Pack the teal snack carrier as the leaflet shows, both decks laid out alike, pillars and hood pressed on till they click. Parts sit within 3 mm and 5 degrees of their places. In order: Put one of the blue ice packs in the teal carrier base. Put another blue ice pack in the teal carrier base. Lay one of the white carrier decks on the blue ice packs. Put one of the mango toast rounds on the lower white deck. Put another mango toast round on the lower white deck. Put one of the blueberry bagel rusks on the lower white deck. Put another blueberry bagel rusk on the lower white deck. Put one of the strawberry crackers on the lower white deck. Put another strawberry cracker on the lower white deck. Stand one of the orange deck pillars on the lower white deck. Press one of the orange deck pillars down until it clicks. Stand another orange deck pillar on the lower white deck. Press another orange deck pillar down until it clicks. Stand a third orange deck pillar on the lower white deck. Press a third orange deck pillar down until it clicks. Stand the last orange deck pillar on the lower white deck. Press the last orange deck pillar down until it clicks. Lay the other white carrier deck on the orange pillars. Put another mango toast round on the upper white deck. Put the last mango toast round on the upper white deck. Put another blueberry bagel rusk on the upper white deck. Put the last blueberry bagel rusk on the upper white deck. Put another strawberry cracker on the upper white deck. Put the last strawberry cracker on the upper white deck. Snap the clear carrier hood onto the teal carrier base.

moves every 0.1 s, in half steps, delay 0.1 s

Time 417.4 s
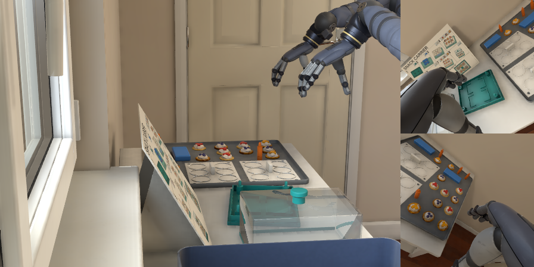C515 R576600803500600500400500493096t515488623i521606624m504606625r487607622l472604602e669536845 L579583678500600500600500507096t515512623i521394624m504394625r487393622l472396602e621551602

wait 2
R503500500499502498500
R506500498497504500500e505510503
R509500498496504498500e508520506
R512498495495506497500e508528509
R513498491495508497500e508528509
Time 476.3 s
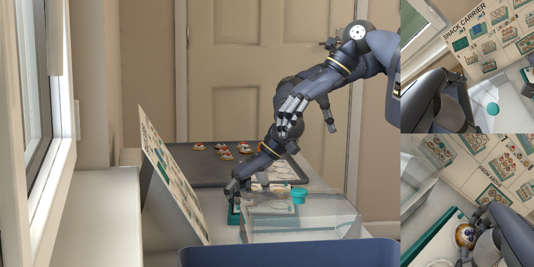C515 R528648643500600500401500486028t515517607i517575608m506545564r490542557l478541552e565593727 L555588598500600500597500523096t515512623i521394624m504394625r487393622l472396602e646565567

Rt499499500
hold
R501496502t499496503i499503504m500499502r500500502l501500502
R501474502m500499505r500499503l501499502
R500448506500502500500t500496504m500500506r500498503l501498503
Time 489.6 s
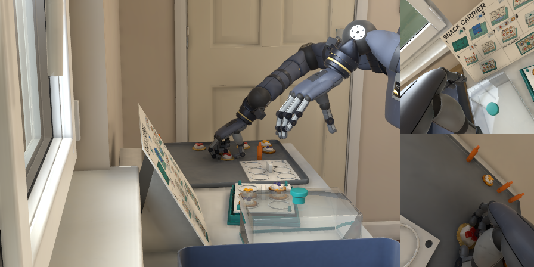C515 R519655763500600501401500486024t516519607i517574607m506544572r490540564l479539558e593582826 L555588599500600500597500523096t515512623i521394624m504394625r487393622l472396602e646565567

R500450497500498500500m500500497r500500497l501500498
R503432485500494500500m500500497l500500498
R505426469500490500500m500500497r500500497l500500498e494476500
R506436439500486500500
R508456411500484500500m500500497r500501498l500501498
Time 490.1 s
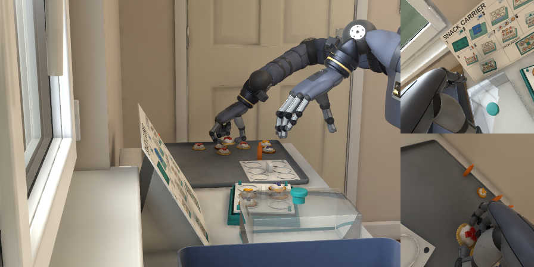C515 R520640759500600500402500481024t516519607i517574607m506544567r490540560l479539554e593578827 L555587599500600500597500523096t515512623i521394624m504394625r487393622l472396602e646565567

R510478396500482500500
R509492392500484500500
R511500393500484500500m500501499r500501499l500501499e439510444
R512502392500484500500
R512502392500484500500
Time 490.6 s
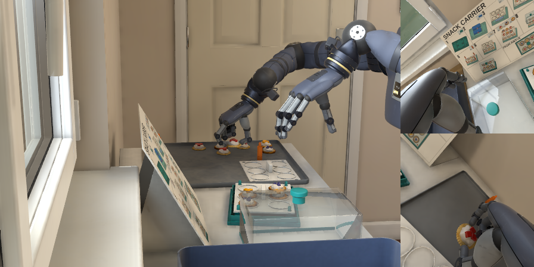C515 R523636730500600501406500465024t516520607i517574607m506544564r490541558l478541552e579580815 L555588599500600500597500523096t515512623i521394624m504394625r487393622l472396602e646565567

R512502392499484498500
R511502393500484500500
R512502392498484501500e455508420
R512502392498484501500e459504416
R511504393500482500500e465510414
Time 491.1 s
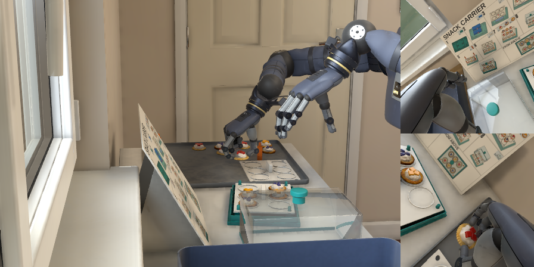C515 R527636697500600501413500450025t516520607i517574607m506545564r490541558l478541552e563584789 L555588599500600500597500523096t515512623i521394624m504394625r487393622l472396602e646565567

R511508393500482500500e471514411
R512512397498484501500e477510412
R510520420498488501500
R505526448498492501500
R503520476
